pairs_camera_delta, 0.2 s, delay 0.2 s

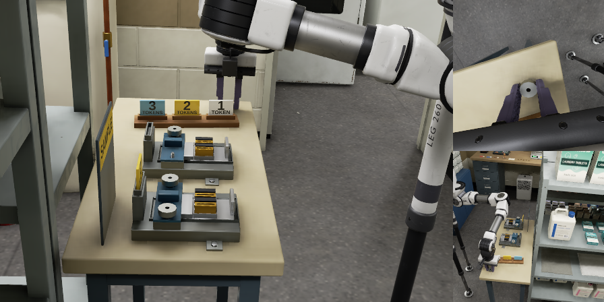R 4 -109 1339, -4 90 44, 100 6 -1, 25. Base. Camera 511, 5 -90 -44

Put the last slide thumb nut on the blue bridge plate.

position x=-1 y=-15 z=-11 rotation rx=+0.1 ry=-2.0 rz=-1.0 grip=-12 | base forward=+0 left=+0 turn_left=+0.0
